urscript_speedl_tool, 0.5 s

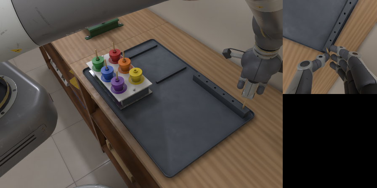R 314 556 526, 10 98 17, 49 -20 85, 3, tips 0 -14 176, 30 9 179, 0 12 179, -30 11 178. Camera 690, -4 73 68, 100 6 0

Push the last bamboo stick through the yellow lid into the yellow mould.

speedl(in_tool([0.076, 0.007, -0.100, 0.00, 0.00, 0.00]), a=5)
rq_move(255)
set_thumb([0.000, 0.003, -0.002])
set_index([0.000, -0.005, -0.001])
set_middle([0.000, 0.001, -0.002])
set_ring([0.000, -0.001, -0.001])
